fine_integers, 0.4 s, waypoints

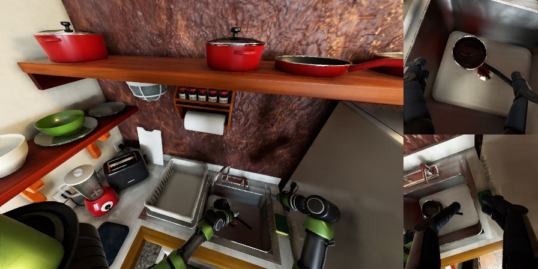R 554 -274 391, 45 -11 -88, -24 -97 0, 38, tips 0 -28 146, 12 27 147, -12 27 147. L 530 -9 179, 57 9 -82, 16 -99 0, 126, tips 0 83 141, 12 -83 141, -12 -82 142. Camera 118 22 1069, 77 21 -60, 26 -96 0
55445,-27419,39079,29711,-3608,7367,3774,0,-2777,14558,1152,2692,14679,-1151,2721,14673,53036,-947,17934,-29423,-2355,-9355,12610,0,8343,14061,1151,-8296,14148,-1152,-8225,14160

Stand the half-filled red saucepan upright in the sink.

55463,-27453,39178,29797,-3472,7326,3723,0,-2738,14540,1151,2677,14683,-1151,2800,14644,48473,2665,27479,-29590,-2132,-9077,12604,0,8336,14066,1152,-8248,14247,-1152,-8252,14225
